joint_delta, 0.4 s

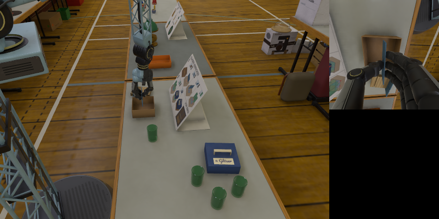R joints -2 67 11 108 -23 10 -127, 597 145 130, -7 10 -99, -92 38 10, 0, tips 0 -12 176, 30 10 178, 0 10 178, -30 10 178. Torso joints 813. Base. Camera 208 -919 893, 35 70 -62, 89 -46 -1

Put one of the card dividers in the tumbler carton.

R513520508485495503493500t500506497i500496499m500498499r500497499 B500500500
